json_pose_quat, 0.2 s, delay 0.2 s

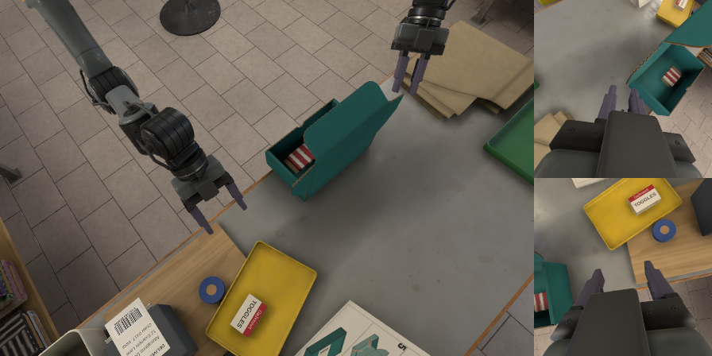R 698 -252 101, 56 -4 -83, -7 -100 0, 74. L 754 222 155, 40 -58 -71, -81 -59 3, 24. Base. Camera 929 -282 722, -35 22 -91, 65 76 -6
{"right": {"position": [0.698, -0.252, 0.101], "rotation": [0.009, 0.956, -0.033, 0.291], "gripper": 0.074}, "left": {"position": [0.754, 0.222, 0.155], "rotation": [0.183, 0.827, -0.413, 0.334], "gripper": 0.024}, "base": [0.000, 0.000, 0.000]}

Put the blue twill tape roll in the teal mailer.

{"right": {"position": [0.739, -0.344, 0.091], "rotation": [0.015, 0.946, -0.048, 0.321]}, "left": {"position": [0.754, 0.221, 0.155]}}
